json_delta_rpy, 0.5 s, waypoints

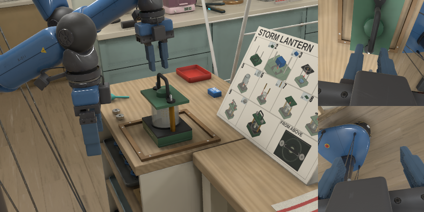R 312 -334 160, 1 -1 -100, 0 -100 1, 94. L 481 -30 208, 4 -2 -100, -97 -26 -3, 27. Base. Camera 404 -1068 539, 6 91 -40, 99 -10 -8

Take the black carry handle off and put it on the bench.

{"right": {"position": {"x": 0.1, "y": -0.2, "z": -0.2}}, "left": {"position": {"x": 5.1, "y": -16.4, "z": -35.9}, "rotation": {"roll": 1.3, "pitch": 2.0, "yaw": 0.0}}, "base": {"forward": 0.0, "left": -0.1, "turn_left": 0.0}}
